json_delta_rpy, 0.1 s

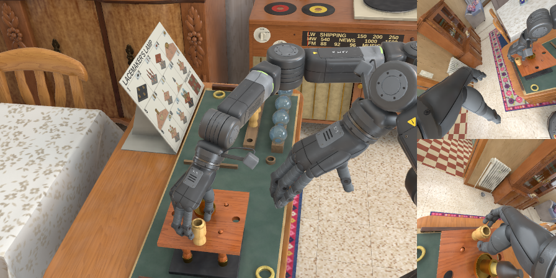R 584 87 190, 0 4 -100, 71 71 2, 46, tips 15 16 124, 24 77 126, 6 77 125, -10 40 65, -22 39 60. L 380 246 432, 0 0 -100, -100 0 0, 96, tips 15 12 123, 21 -106 124, 4 -106 125, -13 -107 122, -28 -104 102. Base. Camera 545 818 994, 0 -79 -61, -100 4 -6

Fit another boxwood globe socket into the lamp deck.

{"right": {"position": {"x": -0.1, "y": -0.1, "z": 18.8}, "grip": 0.47}}
